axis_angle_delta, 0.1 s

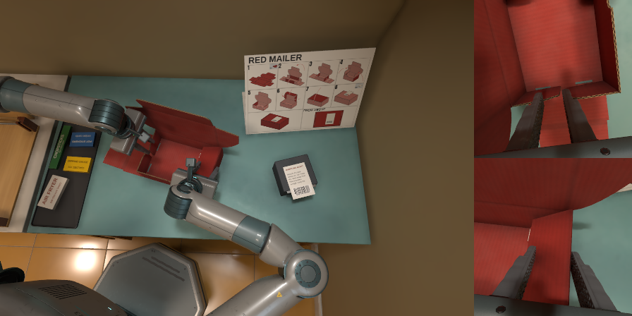R 609 -101 875, 61 12 -79, 14 -99 -4, 54. L 588 120 886, 12 -4 -99, -99 -12 -12, 30. Base. Camera 395 -320 1759, 31 15 -94, 44 -90 0

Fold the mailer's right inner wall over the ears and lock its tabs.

right position: 0.0 0.2 -1.0; rotation: 0.77 0.32 0.55 0.5; gripper: 5.2
left position: -0.2 0.0 -0.8; rotation: -0.09 0.99 0.07 0.9; gripper: 3.1
base: 0.0 0.0 0.0
